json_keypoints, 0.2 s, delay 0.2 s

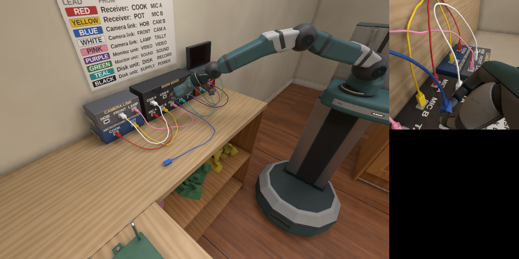R 597 -647 113, -4 -77 -63, 100 -5 -1, 5, tips 16 33 124, 16 60 125, 7 45 63. Base. Camera 1120 -33 540, -58 -53 -62, -67 74 0
{"arm": {"points": [602.1, -554.4, 189.0, 584.4, -646.5, 113.1, 609.1, -647.6, 112.7], "thumb": [15.8, 32.6, 124.3], "index": [15.6, 60.1, 125.1], "middle": [7.0, 44.6, 62.8]}, "base": [0.0, 0.0, 0.000]}

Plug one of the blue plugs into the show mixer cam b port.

{"arm": {"points": [608.2, -572.0, 182.6, 592.4, -665.0, 107.7, 612.4, -666.1, 107.5], "thumb": [16.8, 41.1, 121.8], "index": [16.6, 52.5, 122.5], "middle": [6.9, 44.6, 63.1]}, "base": [-0.1, 0.0, 0.000]}
